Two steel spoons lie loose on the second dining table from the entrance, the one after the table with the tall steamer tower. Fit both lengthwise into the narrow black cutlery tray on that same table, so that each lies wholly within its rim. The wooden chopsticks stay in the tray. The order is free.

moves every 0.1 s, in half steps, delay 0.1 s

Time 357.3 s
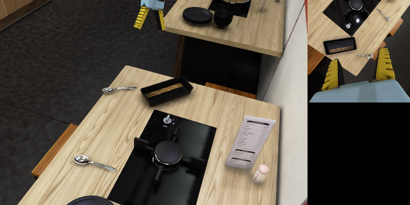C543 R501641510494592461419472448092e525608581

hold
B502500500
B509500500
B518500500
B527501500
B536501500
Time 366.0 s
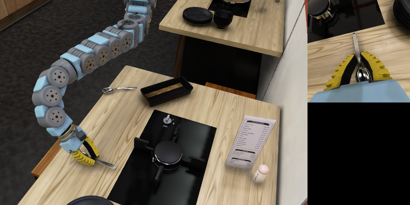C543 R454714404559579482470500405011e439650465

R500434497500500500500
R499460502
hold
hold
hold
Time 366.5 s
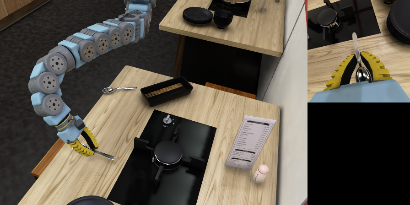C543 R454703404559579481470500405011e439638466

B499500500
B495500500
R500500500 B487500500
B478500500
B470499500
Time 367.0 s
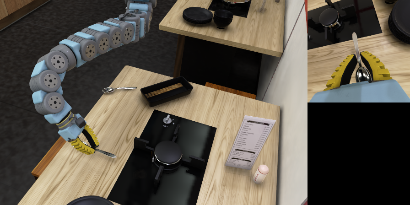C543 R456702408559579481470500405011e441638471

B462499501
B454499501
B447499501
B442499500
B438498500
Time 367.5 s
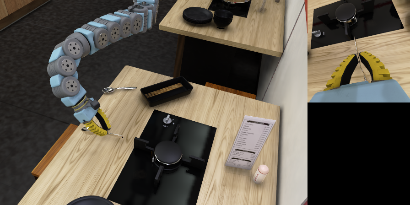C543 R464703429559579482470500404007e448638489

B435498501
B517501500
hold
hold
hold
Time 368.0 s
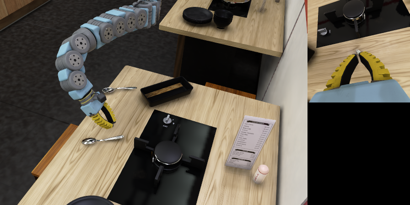C543 R464697427559578480470498404006e451637497

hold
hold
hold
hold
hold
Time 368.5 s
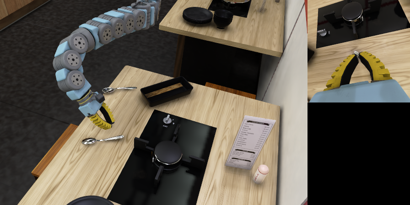C543 R466702435559579482470500404006e451638497

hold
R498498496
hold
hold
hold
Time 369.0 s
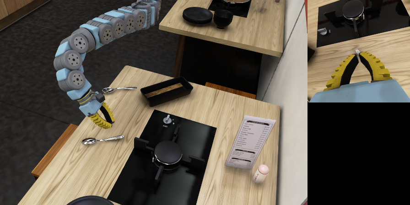C543 R466703436559579482470500405006e451639498

hold
R502502501491488509506
R501506498483476517513
R503508492473466527500
R499512492464456536508e560492502
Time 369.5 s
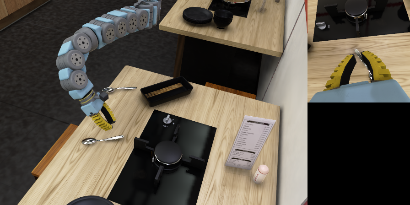C543 R466704435553583481487485402020e457637497

R503514490463450540500e574508504
R503518490464448546506e583530505
R502520487465446549500
R502520487468444551500
R501518488474446550500
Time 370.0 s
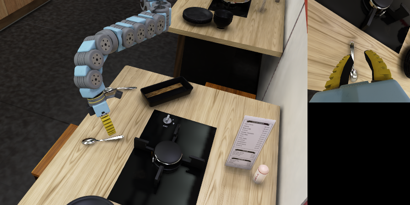C543 R466708432531591472540461417035e473642499

R503518490478448548500e556560518
R503516490480450548500
R503512490485450548500
R500512490489448549500
R501512491494442553500
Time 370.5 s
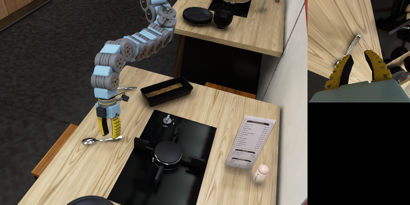C543 R467712430505594465587479455035e485659504

R503512492498438553500e506560509
R504510495506434554500e515544503
R504506498511432553500e521534495
R503504502518432550500
R501500506525432548500e545498486
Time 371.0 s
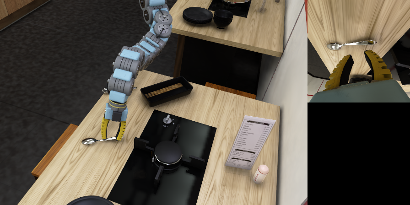C543 R468714429479591465592530523035e490674504

R501496506533432543500e567466482
R506494509538432540500e571456480
R505494514542432538500e565460478
R505494516544432534500e552470476
R507498515548434530500e535486476
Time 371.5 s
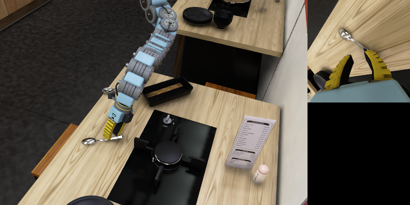C543 R468713431465591477549538579035e504666500

R503500512549436528500e529494474
R499506512544442524500e526498477
R501508508538452520500e523498485
R501510506528464516500e525488493
R499508504517476510500e525480496
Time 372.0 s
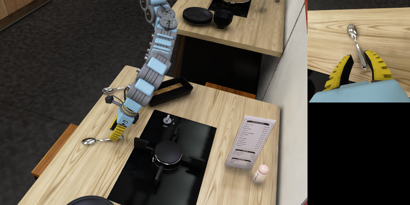C543 R468714434453588491493506600035e512664495

R503502502508488506500
hold
R498500499500500500500
hold
R500504500
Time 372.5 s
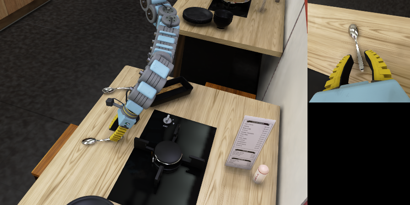C543 R468715434451587493485500599035e515662494

R498518499
R495530496500502500492
R494528498
R494520501498500499486
R499514502
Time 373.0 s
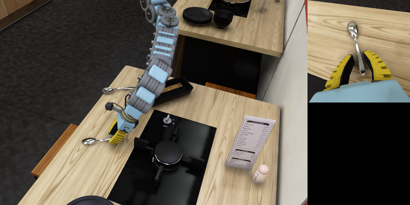C543 R467720434450587493486500599025e514664494

R500508500
hold
R500502497500500500477
hold
hold
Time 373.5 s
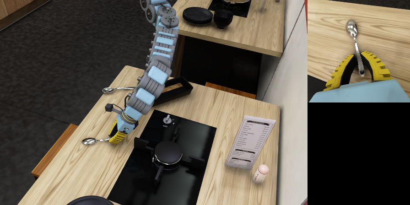C543 R467722434451587493486500599011e514665494

hold
R499498502
R499488502
R500472500
R501448498
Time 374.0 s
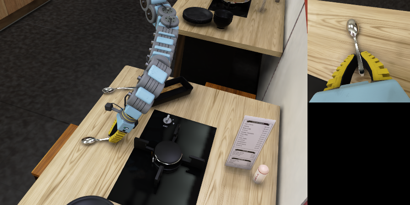C543 R467719434451587492485500599009e514663494

R500432500
R499428502
R498436499
R498464499
R499488502
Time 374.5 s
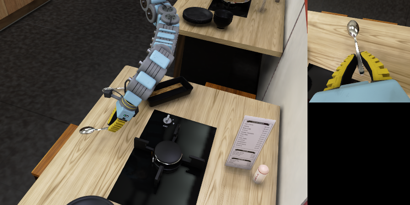C543 R467703434451587492485501599009e514655493

R500500503
hold
hold
hold
hold
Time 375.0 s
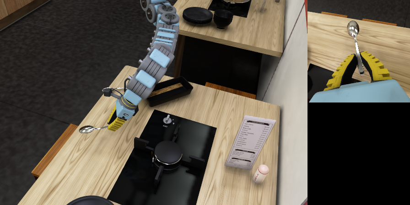C543 R467703434451587493485500599009e514654493

R501500498
hold
hold
hold
R500502500e504490501
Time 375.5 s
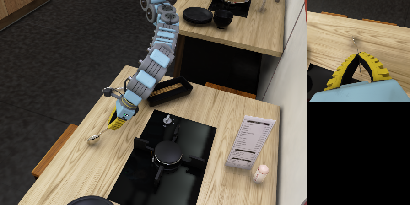C543 R467703434451587493485500599000e514654493

R503514500504500501500e506480495
R509526501507500500500
R512538501512500501500
R513548502516500502500
R509546501516500502500
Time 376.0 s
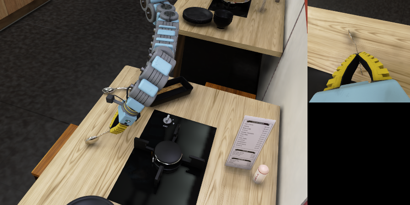C543 R469710434449586499486492599000e516652491

R506542502513500499500
R503534502508500499500
R500526503507500497500
R499516502
R498508499501500498512e492486497
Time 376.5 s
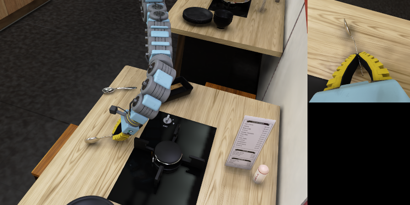C543 R471719434448585508486483597000e511654485

Re496484495
R500498503e498492499
Re497494500
R500498497498500499509
R495492496493500500500
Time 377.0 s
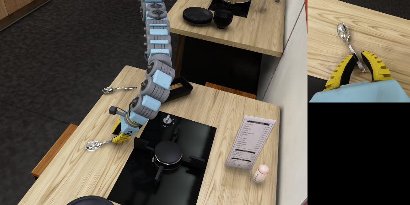C543 R471719434448585508486483597024e511651485

R497482498488500499500e522466514
R502480497487498501505e531484522
R490486500489496509500e530508524
R472486494487494518500
R461488489485492524500
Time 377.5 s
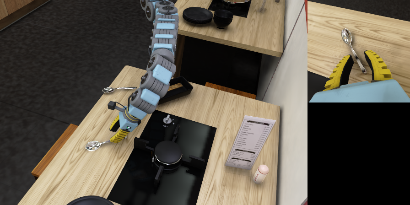C543 R468715433446584498485492598035e515647488

R461494486484490525500
R462500487487492525500
R474500491489494519500
R489498495
hold
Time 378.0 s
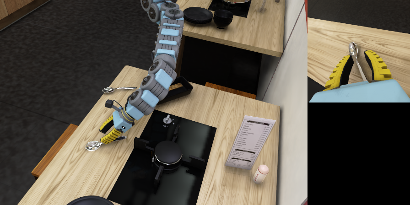C543 R459714431432572485479500598035e519657494

hold
R501502498
hold
R500500500
R483498493499496502492
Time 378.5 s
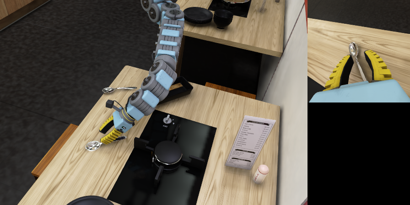C543 R459715431431571485479500598035e520658494

R455496480500488503500
R444500472500482503487
R456506468498478503500
R478514479498482503500
R493518490
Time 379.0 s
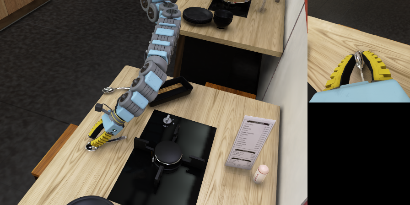C543 R449715425432569476466499594021e512657493

R497518498
R500512497498498499500
R501508498
R500504500
R500504500
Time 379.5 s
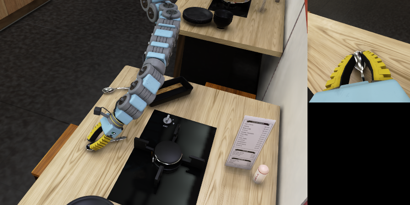C543 R449719424433569474464500593021e511659493

R500504500500500500497
R500502500500500500508
R500500500500500500490
R502492501500500500497
R499484502
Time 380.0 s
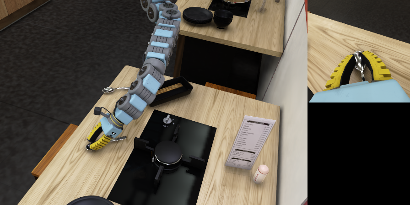C543 R449719424433569474464500593017e511659493

R512480504500500500515
R535482513
R552488520
R558496522
R541500515
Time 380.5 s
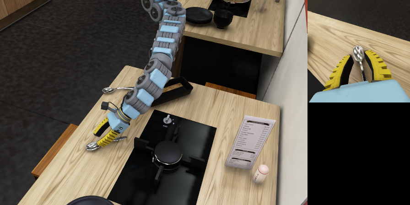C543 R457714427433569473464500593035e517656496

R520500507
hold
hold
hold
R495516496501496498500
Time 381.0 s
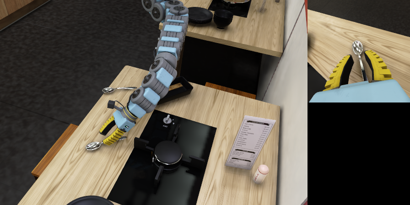C543 R461714429433569474464500593035e522656499

R489530495501492498493
R489530495500492500500
R494522498500496500490
R498512499
R498506499
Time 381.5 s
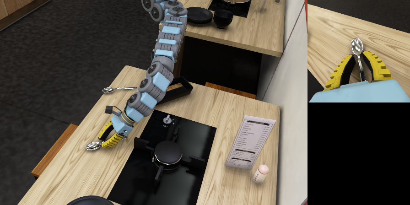C543 R459721428434570471460500592023e519659498

hold
hold
R502502501500500500485
hold
hold
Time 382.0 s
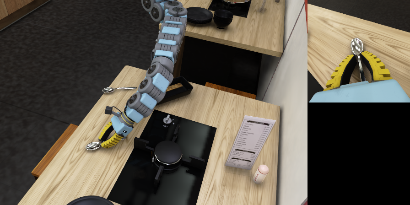C543 R459721427434570471460500592012e519659498

hold
R500496500
R499484502500500500497
R500462500500500500497
R501440498e507464507
